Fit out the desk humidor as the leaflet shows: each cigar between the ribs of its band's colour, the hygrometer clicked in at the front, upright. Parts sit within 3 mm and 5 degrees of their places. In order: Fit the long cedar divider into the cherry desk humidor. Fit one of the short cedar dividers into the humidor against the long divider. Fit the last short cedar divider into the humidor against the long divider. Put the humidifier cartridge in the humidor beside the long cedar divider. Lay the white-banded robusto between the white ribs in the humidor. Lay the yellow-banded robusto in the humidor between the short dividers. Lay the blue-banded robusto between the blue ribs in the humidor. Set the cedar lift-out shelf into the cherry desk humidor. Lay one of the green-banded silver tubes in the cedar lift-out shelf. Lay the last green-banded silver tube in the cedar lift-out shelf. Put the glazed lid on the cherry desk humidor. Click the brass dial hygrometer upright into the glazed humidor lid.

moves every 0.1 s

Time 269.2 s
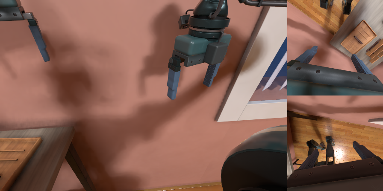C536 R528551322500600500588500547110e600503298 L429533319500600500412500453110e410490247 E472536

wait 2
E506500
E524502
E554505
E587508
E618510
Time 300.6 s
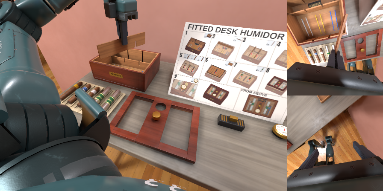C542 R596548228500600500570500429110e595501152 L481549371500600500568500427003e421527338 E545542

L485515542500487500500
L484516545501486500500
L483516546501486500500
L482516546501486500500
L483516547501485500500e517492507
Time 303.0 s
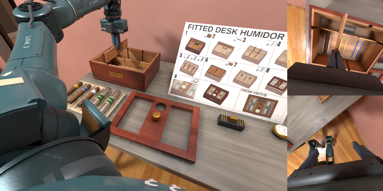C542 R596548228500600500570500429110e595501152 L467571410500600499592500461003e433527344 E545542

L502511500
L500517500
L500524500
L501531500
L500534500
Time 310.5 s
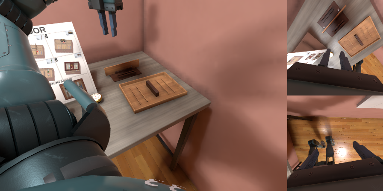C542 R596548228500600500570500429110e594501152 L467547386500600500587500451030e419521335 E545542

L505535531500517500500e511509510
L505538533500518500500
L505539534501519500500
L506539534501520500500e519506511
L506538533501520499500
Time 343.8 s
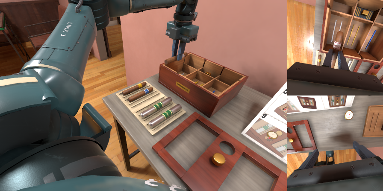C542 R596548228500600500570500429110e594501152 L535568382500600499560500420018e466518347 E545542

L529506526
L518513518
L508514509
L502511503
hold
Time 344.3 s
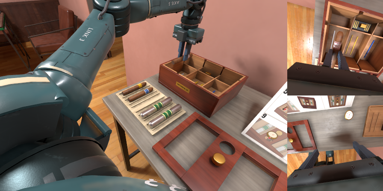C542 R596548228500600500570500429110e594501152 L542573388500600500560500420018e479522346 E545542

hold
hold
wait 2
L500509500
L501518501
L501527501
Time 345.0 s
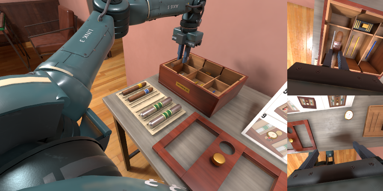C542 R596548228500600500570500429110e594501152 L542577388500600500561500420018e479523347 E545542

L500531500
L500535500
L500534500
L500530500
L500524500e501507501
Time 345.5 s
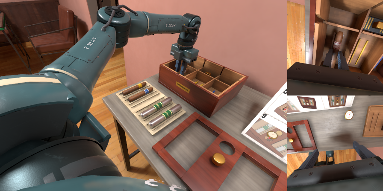C542 R596548228500600500570500429110e594501152 L542593388500600500560500420018e478530348 E545542

L500517500
L501510500
L500505500
hold
hold
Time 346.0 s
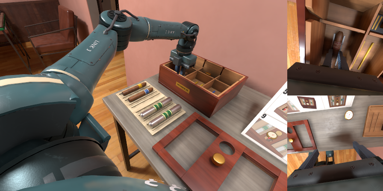C542 R596548228500600500570500429110e595501152 L542599388500600500560500420018e479532349 E545542

L500501500500500500513
hold
hold
hold
L500496500
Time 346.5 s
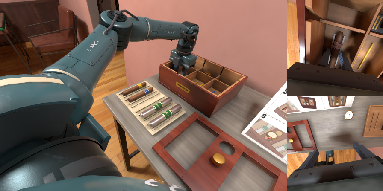C542 R596548228500600500570500429110e595501152 L542599388500600500560500420031e479532349 E545542

L500488500
L500475500
L500463500
L500454500
L500449500
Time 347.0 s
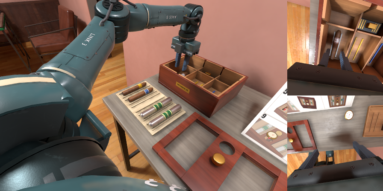C542 R596548228500600500570500429110e594501152 L542582388500600500561500420031e478526348 E545542

L491456497499500500500
L475471491
L461489486
L454503484
L453512483e444503500
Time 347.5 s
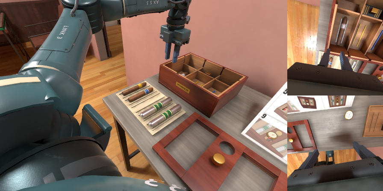C542 R596548228500600500570500429110e595501152 L526573382500600500561500420031e462521348 E545542

L452515482e445506496
L452515482
L451515482
L452515482
L452515482499501500500
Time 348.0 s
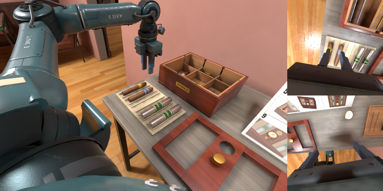C542 R596548228500600500570500429110e594501152 L501580373501600500560500420031e434527344 E545542

L458516484
L468520488
L481520493500500501500
L492517497
L498511500
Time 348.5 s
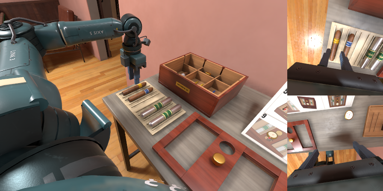C542 R596548228500600500570500429110e594501152 L489589368500600500560500420031e420536338 E545542

hold
hold
L500500500
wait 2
L501507499
L501513499500501500500
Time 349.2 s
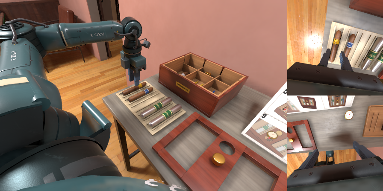C542 R596548228500600500570500429110e594501152 L489592368500600500560500420031e420536338 E545542

L500519499
L500520500501501500500
L499516500
L500510500
L500505500
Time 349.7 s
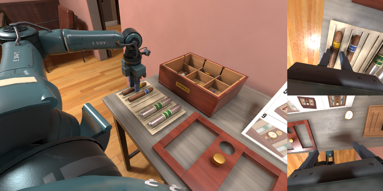C542 R596548228500600500570500429110e594501152 L489599368500600500559500419031e420538338 E545542

hold
hold
hold
L500500500500500500497
hold
L500500500500500500497
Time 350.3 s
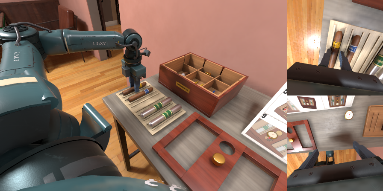C542 R596548228500600500570500429110e594501152 L489600368500600500559500419025e420538338 E545542

hold
L500500500500500500497
hold
L500500500500500500497
hold
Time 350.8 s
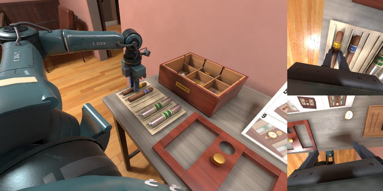C542 R596548228500600500570500429110e594501152 L489600368500600500559500419019e420538338 E545542

L500500500500500500497
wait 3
L500496500
L500488500
L501478500e500492499
L503467500
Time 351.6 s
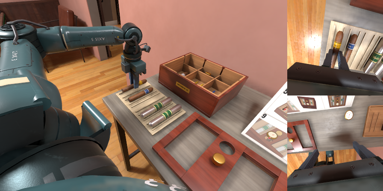C542 R596548228500600500570500429110e594501152 L489593368500600500559500419018e420537338 E545542

L511461501
L523460501
L535464501
L542470501500499500500
L546476502
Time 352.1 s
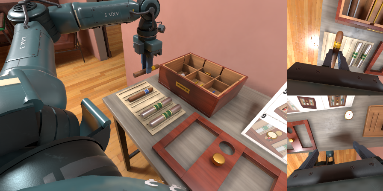C542 R596548228500600500570500429110e594501152 L504575369500600500559500420018e431527343 E545542

L549481502
L551485502
L552488501
L552491501e551485502
L552494502500499500500e552487498
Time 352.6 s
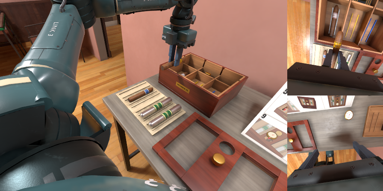C542 R596548228500600500570500429110e594501152 L531568369500600500560500420018e457518347 E545542

L552496502
L553497502
L547502502
L536510501
L521515501
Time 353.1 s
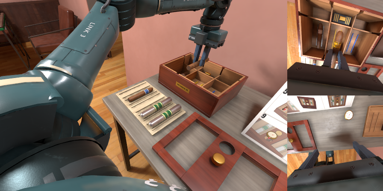C542 R596548228500600500570500429110e594501152 L555570370499600500560500420018e483517344 E545542

L509514501
L502510501
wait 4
L500500500
hold
hold
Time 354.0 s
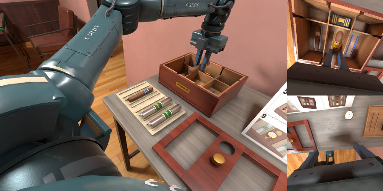C542 R596548228500600500570500429110e594501152 L556573370500600500560500420018e485519344 E545542

L500508500
L499517499
L499527500
L500532500
L500535500
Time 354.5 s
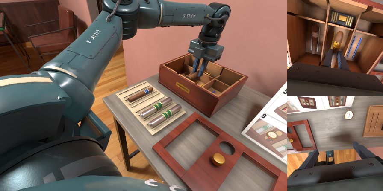C542 R596548228500600500570500429110e594501152 L556583370500600500560500420018e485523345 E545542

L500534500
L500529500
L500524500
L500517500
L500511500
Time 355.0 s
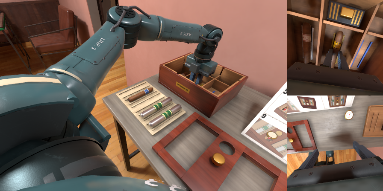C542 R596548228500600500570500429110e594501152 L556597370500600500560500420018e485530346 E545542

L500505500
hold
hold
L500501500500500500514
hold
hold
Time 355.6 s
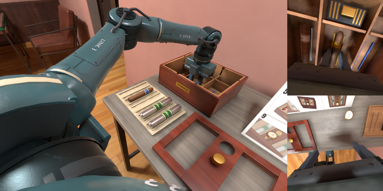C542 R596548228500600500570500429110e595501152 L556599370500600500560500420032e485530347 E545542

hold
L500496500
L500487500
L500474500
L500461500
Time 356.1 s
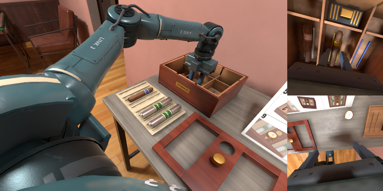C542 R596548228500600500570500429110e594501152 L556593370500600500560500420032e485528346 E545542

L500452500e499476494
L499447499
L488456497
L471474494
L456493492
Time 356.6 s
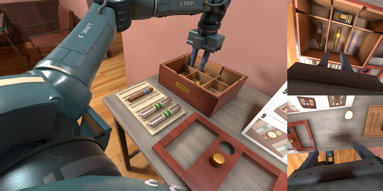C542 R596548228500600500570500429110e594501152 L550572369500600500560500420032e478518345 E545542

L450505490
L448512490
L448515490
L447516489
L448515489
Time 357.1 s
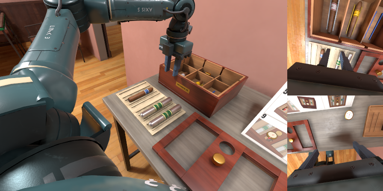C542 R596548228500600500570500429110e595501152 L523577363500600501560500420032e449521347 E545542

L448515489e448516491
L448514490e449518487
L454516491
L464520493
L477521495500501500500
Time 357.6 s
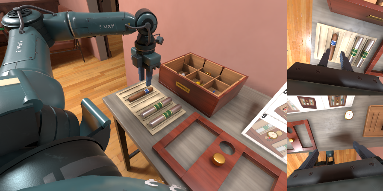C542 R596548228500600500570500429110e595501152 L499585359500600500560500420032e426531341 E545542

L490518498
L498511500
L500505500
L500501500
hold
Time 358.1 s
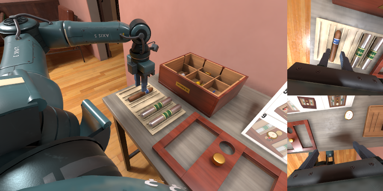C542 R596548228500600500570500429110e594501152 L496590358501600501560500420032e423534340 E545542

hold
hold
L500506501
L499513501499499501500
L499519501
L500520500
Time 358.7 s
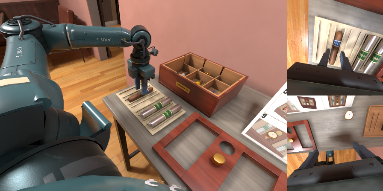C542 R596548228500600500570500429110e594501152 L496596358499600500560500420032e423535340 E545542

L500516500
L500510500
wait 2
L500500500
hold
L500500500500500500497
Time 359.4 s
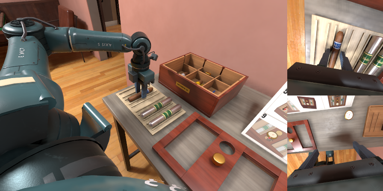C542 R596548228500600500570500429110e594501152 L496599358500600500560500420032e424535341 E545542

L500500500500500500496
L500500500500500500497
hold
L500500500500500500497
hold
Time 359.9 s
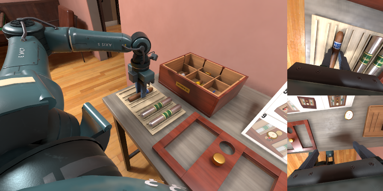C542 R596548228500600500570500429110e594501152 L496600358500600500560500420023e424535341 E545542

L500500500500500500497
hold
L500500500500500500497
hold
L500499500
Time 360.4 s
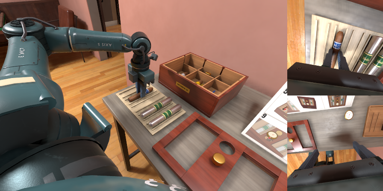C542 R596548228500600500570500429110e594501152 L496600358500600500560500420019e424535341 E545542

L500492500
L500482500
L503470499
L508461499e507486502
L521459499e517478506
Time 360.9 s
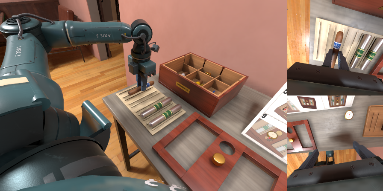C542 R596548228500600500570500429110e595501152 L497588358500600500560500420019e424533341 E545542

L534462498e531473510
L544468496e541472511
L549473496e546474510
L552479496e548476507
L553484496
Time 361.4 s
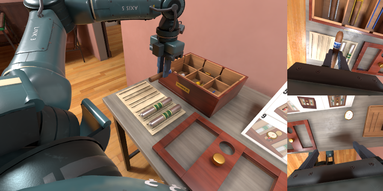C542 R596548228500600500570500429110e594501152 L520572356499600500560500420019e445519345 E545542

L554487496
L554490496
L555493496
L555496495
L555497495
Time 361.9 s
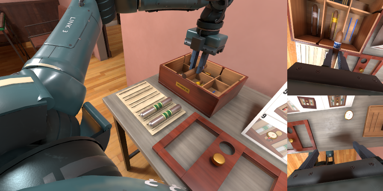C542 R596548228500600500570500429110e594501152 L548567354499600499560500420019e474514344 E545542

L553500496
L546506497
L535512498
L519515500
L506513501
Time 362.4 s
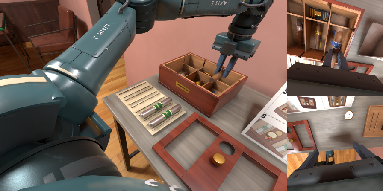C542 R596548228500600500570500429110e594501152 L569571352499600499560500420019e495517339 E545542

L500508501
hold
hold
hold
hold
L499508500
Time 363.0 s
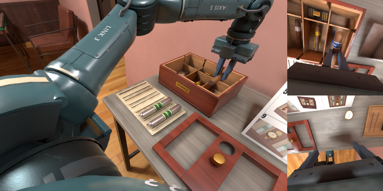C542 R596548228500600500570500429110e594501152 L569573352500600500560500420019e495518339 E545542

L499517499
L499527500501500500500e498507503
L500532500e499509503
L500534500
L500534500
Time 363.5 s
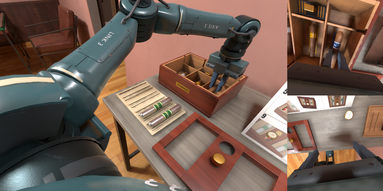C542 R596548228500600500570500429110e594501152 L569589352500600500560500420019e495523341 E545542

L500530500
L500524500
L500516500
L500511500
L500505500
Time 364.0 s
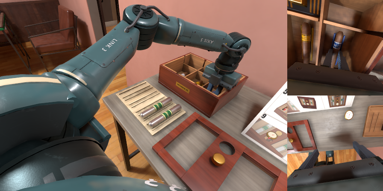C542 R596548228500600500570500429110e595501152 L569598352500600500560500420019e496528342 E545542

hold
hold
L500500500500500500519
hold
hold
hold
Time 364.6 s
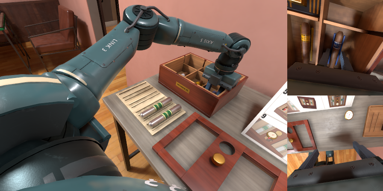C542 R596548228500600500570500429110e594501152 L569599352500600500560500420038e496528342 E545542

hold
hold
L500495500
L500487500
L500474500
L500461500
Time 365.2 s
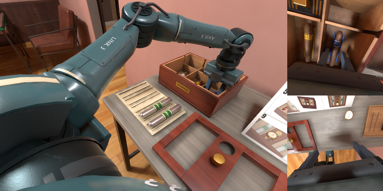C542 R596548228500600500570500429110e594501152 L569593352500600500560500420038e495526342 E545542

L500452499
L500448499
L500450491500494500500
L499456478499484500500e497473490
L497465467499476500500
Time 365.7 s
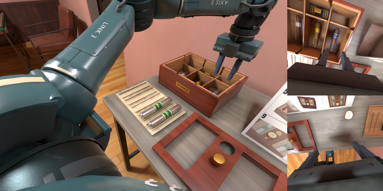C542 R596548228500600500570500429110e594501152 L569568348500600500568500427038e494514338 E545542

L496475462500473500500
L497483465500476500500
L498489474500481500500
L499493485499488500500
L500497494
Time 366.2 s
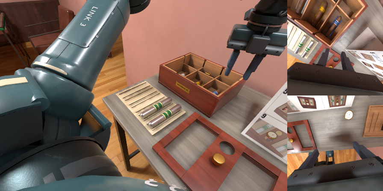C542 R596548228500600500570500429110e594501152 L567559333500600500590500457038e492506335 E545542

hold
hold
L500501500
B500499498
B500497491
B499493482
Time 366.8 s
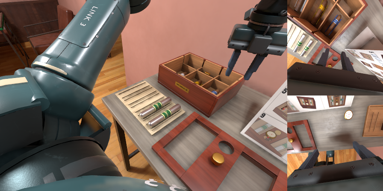C542 R596548228500600500570500429110e595501152 L567559333500600500590499457038e492506334 E545542

B499489472
B498485463
B498482454
B497479446
B497476439
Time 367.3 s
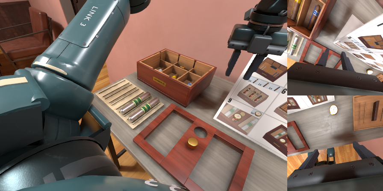C542 R596548228500600500570500429110e595501152 L567559333500600500590500457038e492506334 E545542

B497473432
B496472427
B495470422
B495469419
B495468417
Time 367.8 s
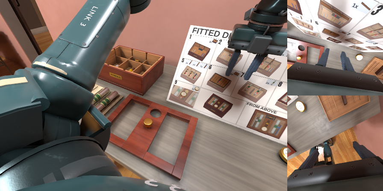C542 R596548228500600500570500429110e595501152 L567559333500600500590500457038e492506335 E545542

B495467416
B495467416
B496468417
B496469420
B496470423
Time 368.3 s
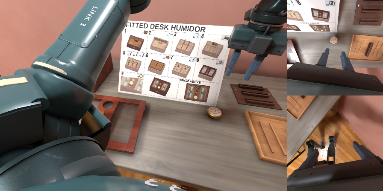C542 R596548228500600500570500429110e594501152 L567559333500600500590500457038e492506334 E545542

B496472428
B496475433
B496477440
B497480448
B498483456
